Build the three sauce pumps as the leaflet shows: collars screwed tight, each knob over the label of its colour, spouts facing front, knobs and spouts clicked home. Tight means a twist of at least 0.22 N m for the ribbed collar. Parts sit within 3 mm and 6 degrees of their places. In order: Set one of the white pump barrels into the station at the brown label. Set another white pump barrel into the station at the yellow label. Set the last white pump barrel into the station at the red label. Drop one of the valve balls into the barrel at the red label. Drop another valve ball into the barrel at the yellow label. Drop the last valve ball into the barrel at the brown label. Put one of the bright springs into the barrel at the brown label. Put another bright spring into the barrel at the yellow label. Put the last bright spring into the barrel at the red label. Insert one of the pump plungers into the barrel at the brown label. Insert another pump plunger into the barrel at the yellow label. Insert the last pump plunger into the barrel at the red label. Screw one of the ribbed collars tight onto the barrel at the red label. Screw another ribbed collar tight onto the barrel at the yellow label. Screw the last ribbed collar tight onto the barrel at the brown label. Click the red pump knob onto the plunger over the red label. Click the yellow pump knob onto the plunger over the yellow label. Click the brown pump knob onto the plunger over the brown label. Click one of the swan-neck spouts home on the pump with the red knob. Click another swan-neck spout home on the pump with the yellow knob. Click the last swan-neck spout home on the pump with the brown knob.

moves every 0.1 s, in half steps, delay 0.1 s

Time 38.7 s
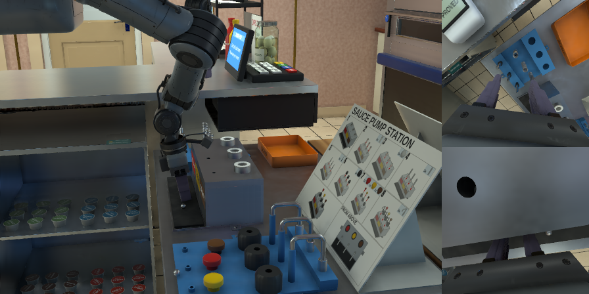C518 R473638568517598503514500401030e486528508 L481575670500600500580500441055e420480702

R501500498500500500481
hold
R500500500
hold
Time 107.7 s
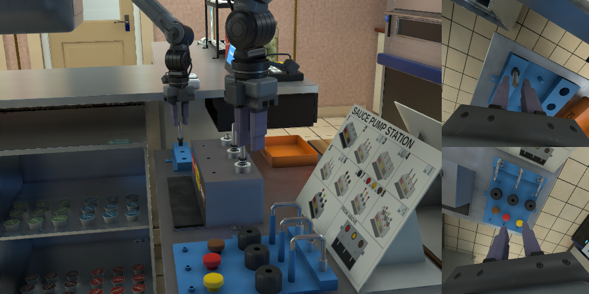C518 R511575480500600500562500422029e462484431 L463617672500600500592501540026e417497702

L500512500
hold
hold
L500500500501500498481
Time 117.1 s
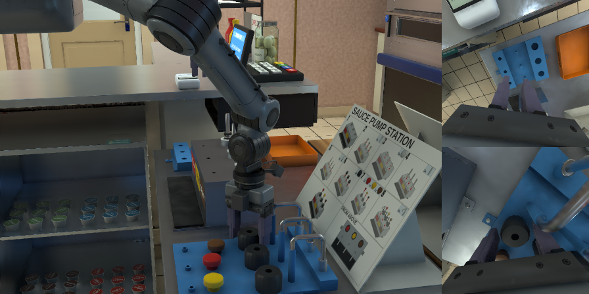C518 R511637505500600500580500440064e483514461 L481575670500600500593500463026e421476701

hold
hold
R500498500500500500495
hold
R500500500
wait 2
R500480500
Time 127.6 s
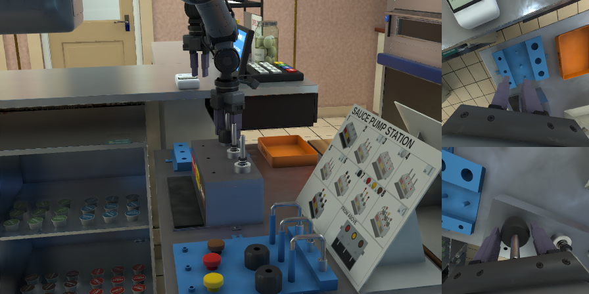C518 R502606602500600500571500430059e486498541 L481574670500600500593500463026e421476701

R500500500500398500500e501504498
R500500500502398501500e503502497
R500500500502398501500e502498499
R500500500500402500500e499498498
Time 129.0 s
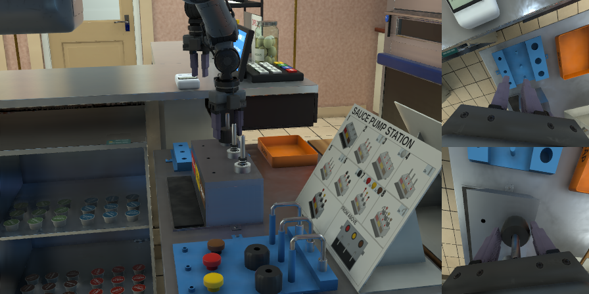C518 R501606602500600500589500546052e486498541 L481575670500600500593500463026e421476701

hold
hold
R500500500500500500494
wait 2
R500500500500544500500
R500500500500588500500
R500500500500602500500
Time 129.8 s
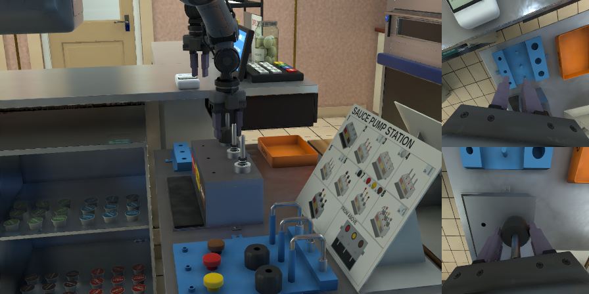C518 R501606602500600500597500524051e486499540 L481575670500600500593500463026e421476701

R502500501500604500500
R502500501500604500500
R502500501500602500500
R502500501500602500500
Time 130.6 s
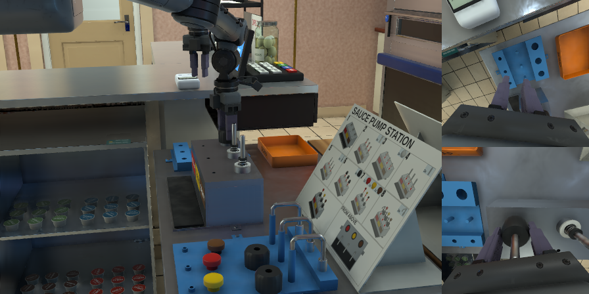C518 R501607602500600500525500403051e485512536 L481575670500600500593500463026e421476701

R502500501499604502500e496508501
R502500499500602500500e501498498
R502500499500602500500e501500498
R502500499500604500500e501498502
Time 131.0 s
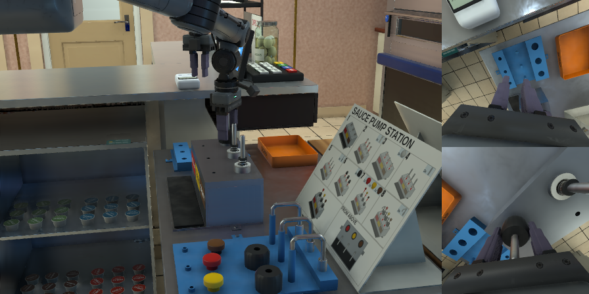C518 R501607602500600500449500414051e485514536 L481575670500600500593500463026e421476701

R502500499500602500500
R501500498500602500500e501500502
R501500498500604500500e502494501
R501500498500604500500
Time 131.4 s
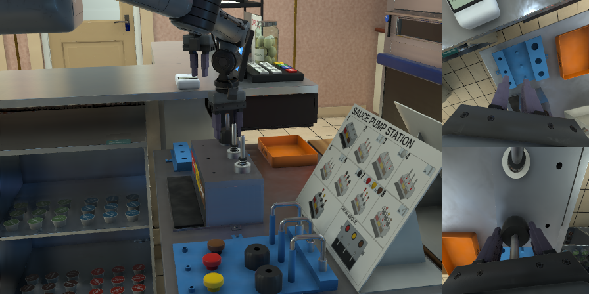C518 R501607602500600500403500475051e484515536 L481575670500600500593500463026e421476701

R501500498500602500500e501500498
R501500498499602502500e502496501
R501500498499604502500e500498500
R501500498500604500500e500498500
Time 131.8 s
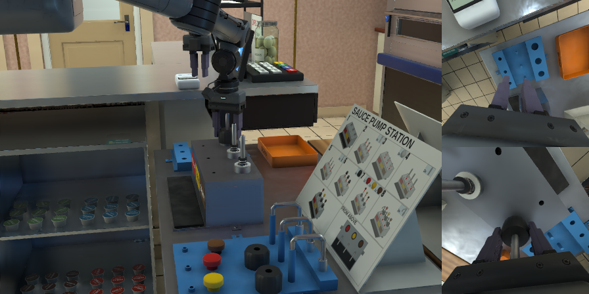C518 R501607602500600500414500551051e484515536 L481575670500600500593500463026e421476701

R501500498500598500500
R500500500500570500500e499506498
R500500500502540501510
R500500500502518501508
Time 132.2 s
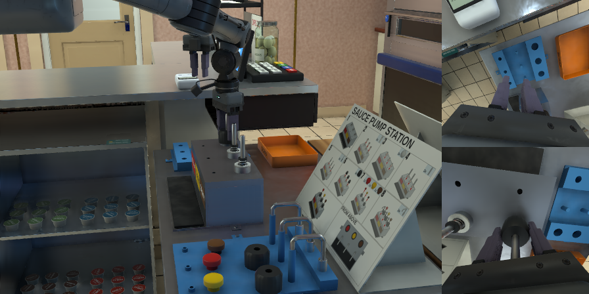C518 R502607602500600500460500591051e484516536 L481575670500600500593500463026e421476701

hold
hold
hold
R500500500
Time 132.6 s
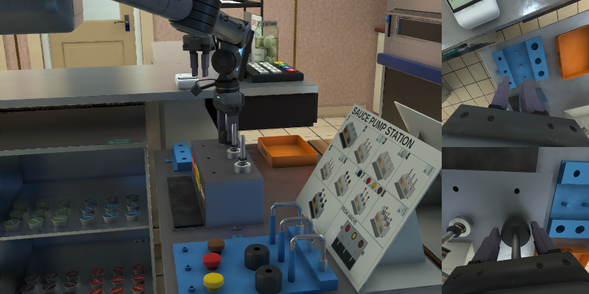C518 R502607602500600500464500593059e484516535 L481575670500600500593500463026e421476701

R500500500500492500500
R500500500500456500500
R499500502500418500500
R500500500500400500500
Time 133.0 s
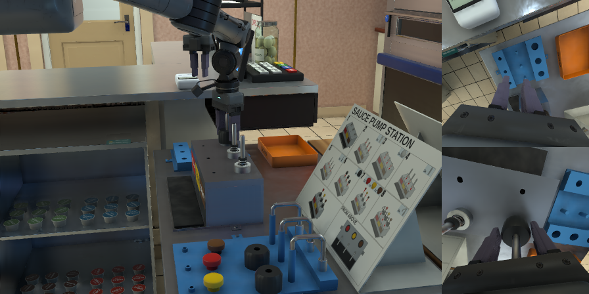C518 R502607602500600501444500583059e484515535 L481575670500600500593500463026e421476701

R500500500500396500500e506470508
R500500500500398500500
R500498500500398500500
R500500500500398500500
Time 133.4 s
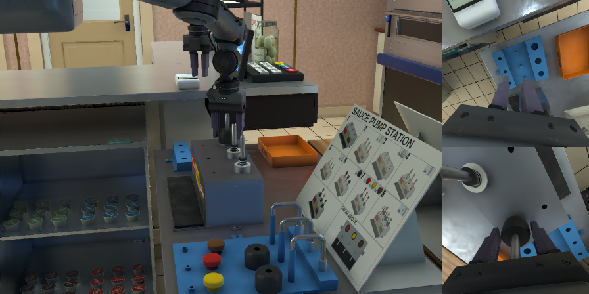C518 R502607602500600501402500519059e486510537 L481575670500600500593500463026e421476701

R500500500501396498500
R500500500501396498500e504468514
R500500500500398500500
R500498500500398500500
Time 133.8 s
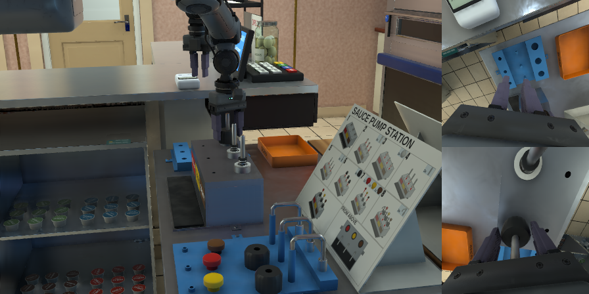C518 R502607602500600500417500444059e486504539 L481575670500600500593500463026e421476701

R500500500500398500500
R500500500500396500500e498488506
R498500499500398500500e500498500
R501500498501398498500e502502499
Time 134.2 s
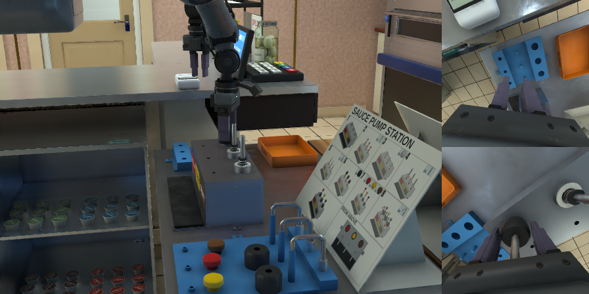C518 R502607602499600500481500402059e486499541 L481575670500600500593500463026e421476701

R500500500501398498500e501500498
R500500500500396500500e500502500
R500500500500396500500e500500500
R500500500500398500500e499498502
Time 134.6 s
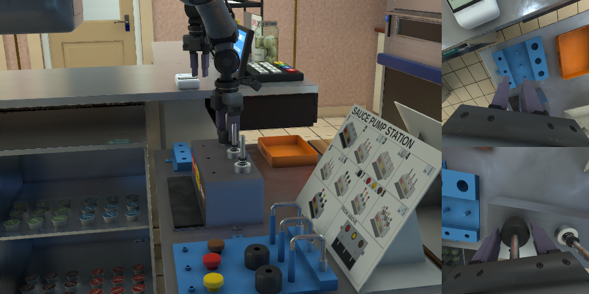C518 R502607602500600500556500417059e486499541 L481575670500600500593500463026e421476701

R500498500500398500500e500498500
R500500500500396500500e500500500
R500500500500396500500e499500498
R500500500500396500500e499500498
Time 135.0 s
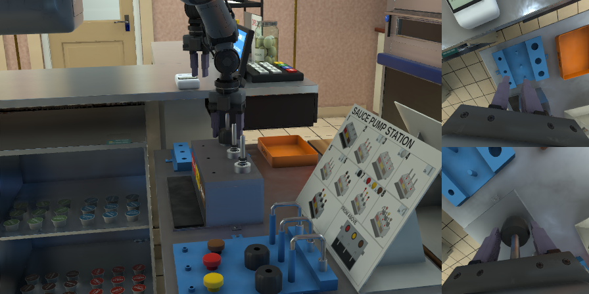C518 R501607602500600500598500481059e486499541 L481575670500600500593500463026e421476701

R502500501500402500500e499500498
R500500500500430500500
R500500500500460500500e500502500
R500500500500482500500
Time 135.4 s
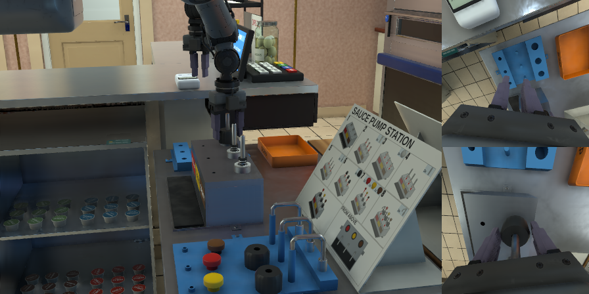C518 R501607602500600500591500541059e486498541 L481575670500600500593500463026e421476701

hold
hold
R500500500500500500488
hold
hold
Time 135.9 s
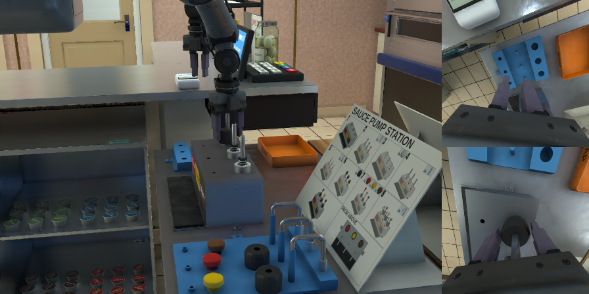C518 R502607602500600500589500545059e486499541 L481575670500600500593500463026e421476701

hold
hold
hold
R500500500500544500495
R499500502500588500500
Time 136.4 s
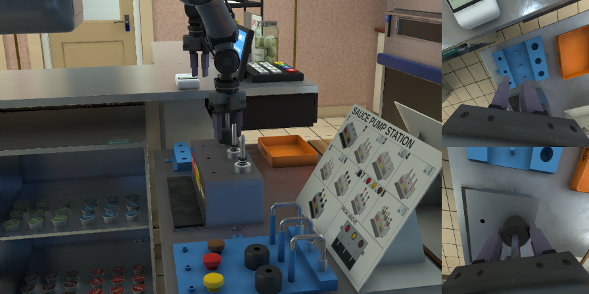C518 R502607602500600500589500545051e486499541 L481575670500600500593500463026e421476701

R499500502500602500500
R501500502500602500500
R502500501500602500500
R502500501500604500500
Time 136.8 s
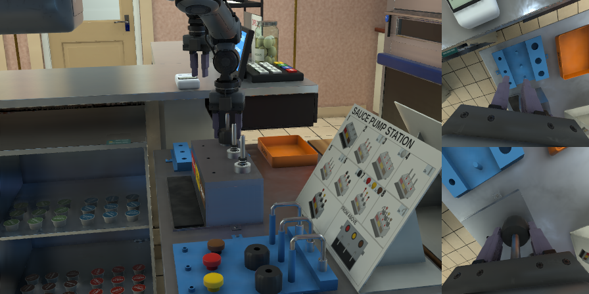C518 R501607602500600500597500476051e486505538 L481575670500600500593500463026e421476701

R502500501500604500500
R502500501500602500500
R502500501500602500500
R502500501500604500500
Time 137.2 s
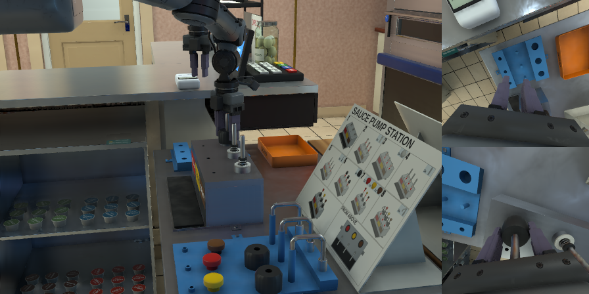C518 R501607602500600500552500414051e485511537 L481575670500600500593500463026e421476701

R502500501500604500500
R502500499500604500500e499508498
R502500499500602500500
R502500499500602500500e500500500
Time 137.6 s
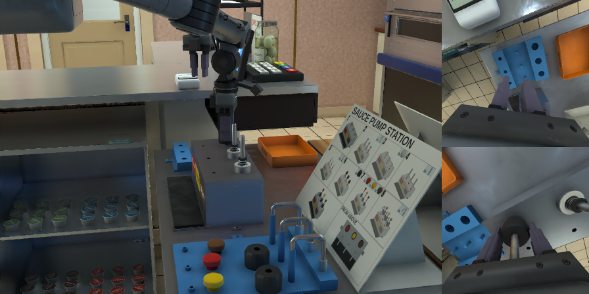C518 R501607602500600500475500403051e484515536 L481575670500600500593500463026e421476701

R502500499500602500500e502496501
R502500499500602500500e500500500
R502500499500604500500e500500500
R502500499500604500500e500500500
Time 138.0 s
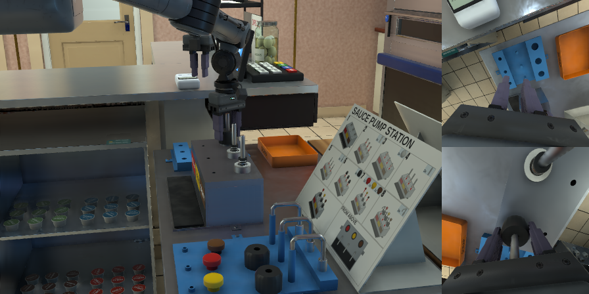C518 R501607603500600500414500448051e484516536 L481575670500600500593500463026e421476701

R501500498500602500500e501500498
R501500498500602500500e502498501
R501500498500604500500
R501500498500604500500e501500498
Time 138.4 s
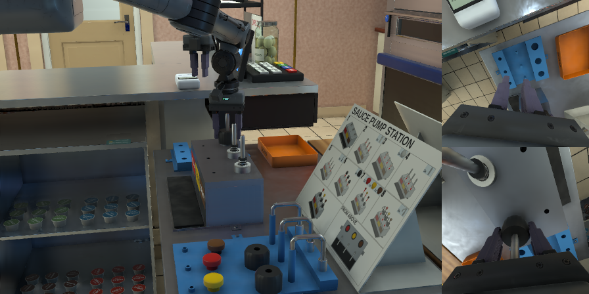C518 R501607603500600500403500524051e484515536 L481575670500600500593500463026e421476701

R501500498500602500500
R501500498500596500500e501498498
R501500498502570501500
R501500498502540501510
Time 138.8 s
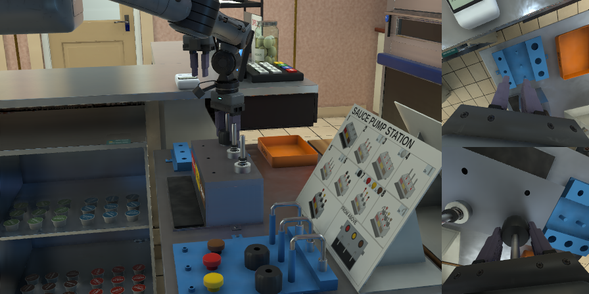C518 R502607602500600500447500585051e484516536 L481574670500600500593500463026e421476701

R501500498500518500508
hold
hold
R498500501502494501500
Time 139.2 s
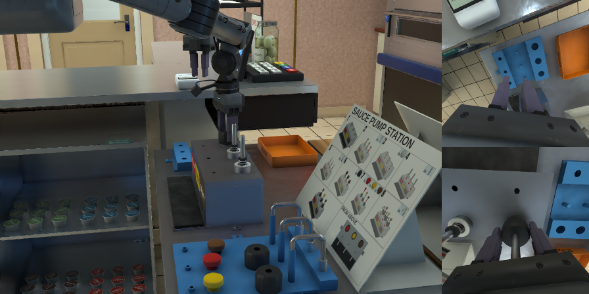C518 R502608602501600500464500593061e484517535 L481575670500600500593500463026e421476701

R497500503502456501500
R500500500500416500500e508474509
R500500500498400499500
R500500500500398500500
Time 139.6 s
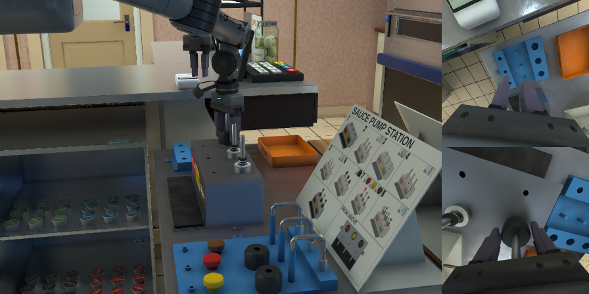C518 R502608602500600500436500577059e485514536 L481575670500600500593500463026e421476701

R500500500500398500500
R502498499500398500500
R499498502500396500500
R500500500500396500500
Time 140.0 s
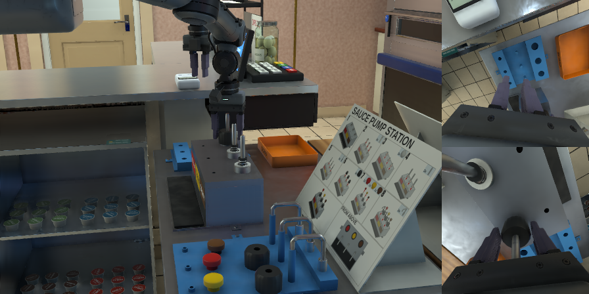C518 R502608602500600500400500510059e486509537 L481575670500600500593500463026e421476701

R500500500500396500500e502468509
R500500500501398498500
R500500500501398498500
R498500499500398500500
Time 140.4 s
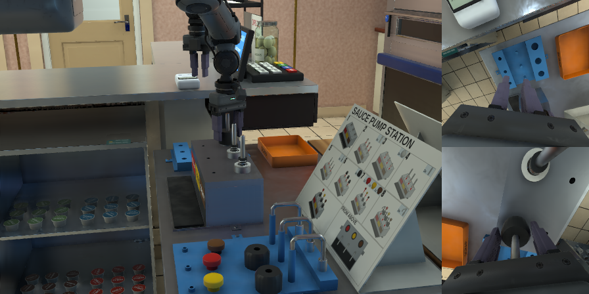C518 R502608602500600500423500436059e486503539 L481575670500600500593500463026e421476701

R500498500500398500500e500484506
R502500501500398500500e499496504
R500500500500396500500e499500502
R500500500500396500500e500500500
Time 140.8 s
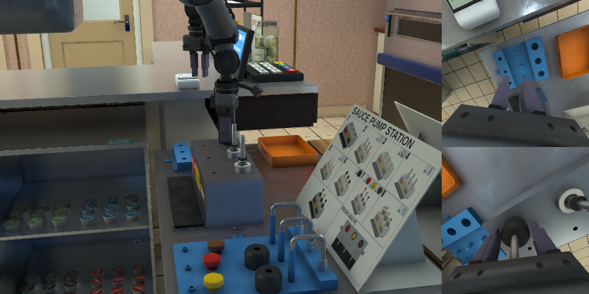C518 R502608602500600500490500400059e486499541 L481575670500600500593500463026e421476701

R500500500500398500500e500498500
R500500500500398500500e499500502
R500500500501396498500e501500496
R500500500501396498500e502502501
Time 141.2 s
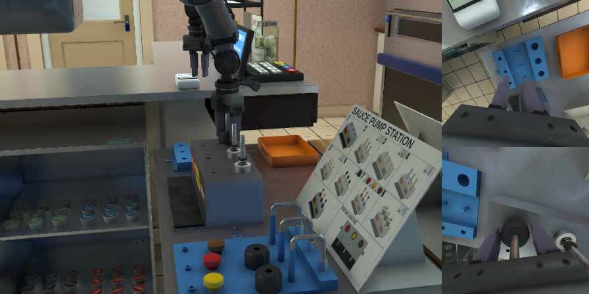C518 R502608602500600500563500423059e486499541 L481574670500600500593500463026e421476701

R500500500500396500500e500500500
R499500502500398500500e500502500
R500500500500398500500e500500500
R500500500500402500500e500500500
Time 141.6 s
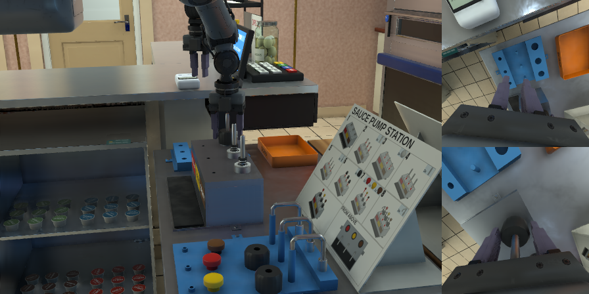C518 R502608602500600500600500490059e486499541 L481575670500600500593500463026e421476701

R502500501500428500500
R500500500500460500500e500500500
R500498500500482500500
hold
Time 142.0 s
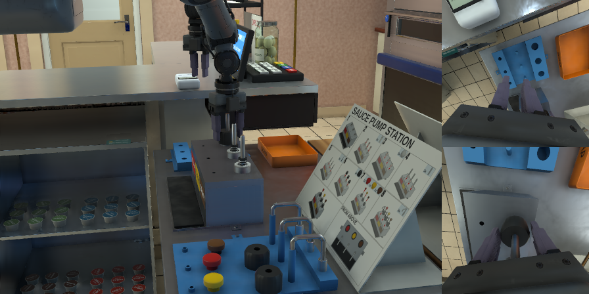C518 R502608602500600500590500543059e486499541 L481575670500600500593500463026e421476701

R500500500
R500500500500500500487
hold
hold
hold
